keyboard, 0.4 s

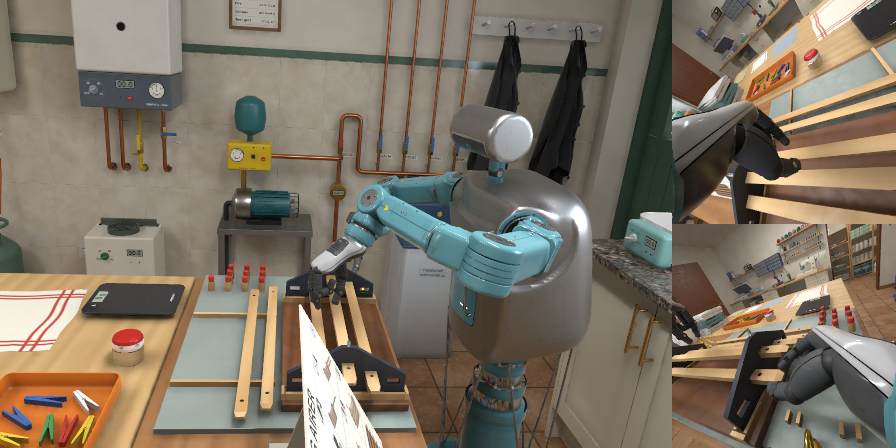R 59 568 1348, 7 47 -88, -100 0 -8, 14, tips 16 27 124, 16 67 126, 7 44 71. L 11 504 1039, 1 100 0, 82 -1 57, 14, tips 15 -26 124, 15 -67 126, 6 -43 74. Base. Camera 1516, 2 31 95, 100 -6 0

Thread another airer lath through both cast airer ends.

R> a18 r40 w4 i2 thumb -1 0 0 middle 0 0 2 L> a69 f37 s40 e13 x1
